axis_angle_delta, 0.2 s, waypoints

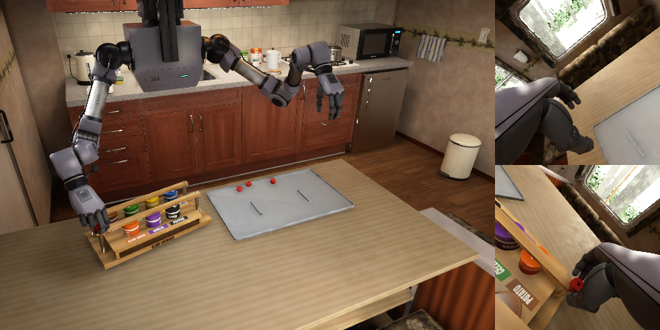R 549 -376 964, 0 -2 -100, 91 41 0, 31, tips 15 23 124, 23 70 125, 5 70 125, -11 40 66, -27 38 60. L 539 459 1214, 0 0 -100, -100 -1 0, 66, tips 15 -6 125, 24 -88 125, 5 -87 126, -11 -40 66, -27 -38 59. Base. Camera 1556 -330 1673, -80 37 -48, 42 91 1

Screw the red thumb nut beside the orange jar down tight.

right position: 0.0 -0.1 0.1; rotation: 0.02 0.02 1.00 27.5; gripper: 3.2; thumb: 0.0 0.0 0.0; index: 0.0 0.0 0.0; middle: 0.0 0.0 0.0; ring: 0.0 0.0 0.0; little: 0.0 0.0 0.0
left position: 0.0 0.0 0.0; rotation: 0.84 0.51 0.16 0.1; thumb: 0.0 0.0 0.0; index: 0.0 -0.1 0.0; middle: 0.0 0.0 -0.1; ring: 0.0 0.0 -0.1; little: 0.0 0.0 0.0
base: 0.0 0.0 0.0
